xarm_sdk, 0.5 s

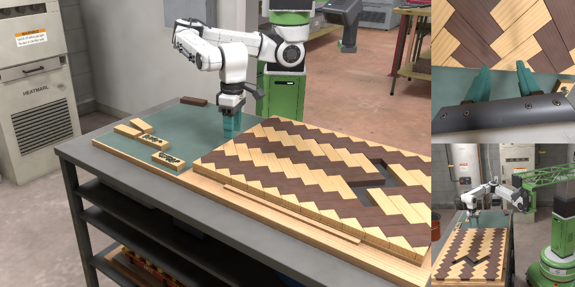R 731 -154 100, 0 0 -100, 97 -26 0, 46. Base. Camera 1833 -21 618, -88 -15 -45, -16 99 -2
arm.set_servo_cartesian([731.4, -153.7, 99.7, 180.0, 0.1, 74.9])
arm.set_gripper_position(419)
base.move(0.0, 0.0, 0.0)

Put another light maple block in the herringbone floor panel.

arm.set_servo_cartesian([683.5, -270.4, 96.9, 180.0, -0.1, 64.9])
